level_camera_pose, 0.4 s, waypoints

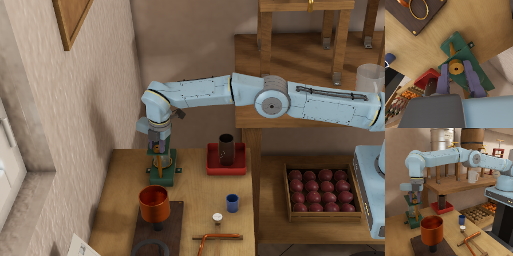R -164 1058 1231, -7 100 -2, -86 -5 50, 25. Camera 1224, -4 62 78, 100 6 0
R459764558493600498414495550025

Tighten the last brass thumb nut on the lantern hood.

R457764556488599499476498597018
